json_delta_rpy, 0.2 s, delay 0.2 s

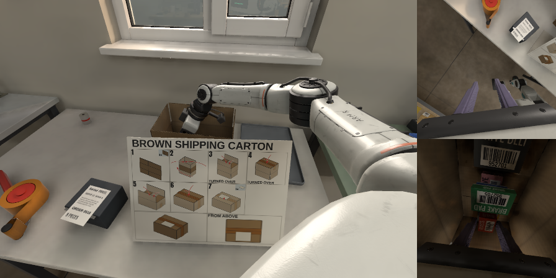R 663 -304 73, 35 33 -87, -69 73 0, 56. L 389 279 336, 0 0 -100, 2 -100 0, 49. Base. Head -38 40. Camera 137 -52 580, 60 -47 -65, -61 -79 0

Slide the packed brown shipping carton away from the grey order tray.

{"right": {"position": {"x": -0.6, "y": -0.8, "z": 0.8}}}
